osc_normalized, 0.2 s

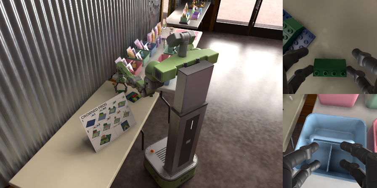R 541 -353 225, 45 47 -76, 72 -69 0, 36, tips 18 -26 147, 18 26 147, -18 26 147, -18 -26 147. L 589 217 43, -26 18 -95, 57 82 0, 75, tips 18 46 146, 18 -45 147, -18 -37 147, -18 38 147. Base. Camera -924 959 1279, 67 -43 -60, -54 -84 1

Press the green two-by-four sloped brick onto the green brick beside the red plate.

[0.000, 0.000, 0.000, 0.000, 0.000, 0.000, 0.42, 0.000, 0.000, 0.000, 0.000, 0.000, 0.000, 0.000, 0.000, 0.000, 0.000, 0.000, 0.000, -0.023, -0.011, 0.041, 0.012, -0.002, -0.225, -0.20, 0.000, 0.000, 0.000, 0.000, 0.000, 0.000, 0.000, 0.000, 0.000, 0.000, 0.000, 0.000, 0.000, 0.000, 0.000]
